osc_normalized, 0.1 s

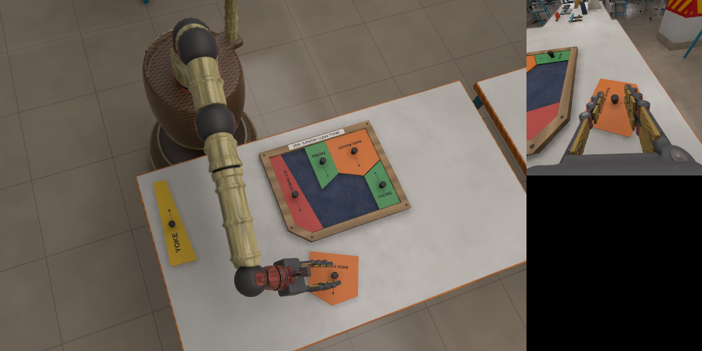R 878 -74 71, 35 75 -56, 91 -42 0, 42. Base. Camera 896 -401 1346, -27 25 -93, 57 82 6

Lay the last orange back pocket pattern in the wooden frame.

[0.000, 0.000, 0.000, 0.000, 0.000, 0.000, 0.36, 0.000, 0.000, 0.000]
